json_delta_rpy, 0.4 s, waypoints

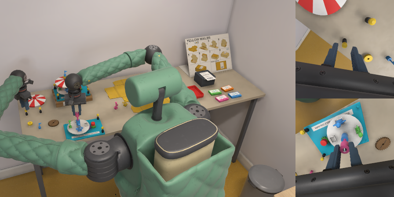R 606 139 139, 0 -1 -100, 37 93 -1, 21. L 908 354 64, 0 0 -100, -94 -35 0, 32. Camera -625 568 1155, 65 -49 -58, -56 -83 6

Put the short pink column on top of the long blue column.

{"right": {"position": {"x": 0.1, "y": 0.2, "z": -14.1}, "rotation": {"roll": 0.7, "pitch": 0.3, "yaw": 0.5}, "grip": 0.00}, "left": {"position": {"x": -0.3, "y": 1.3, "z": -13.9}, "rotation": {"roll": -0.1, "pitch": -0.4, "yaw": -0.8}}}
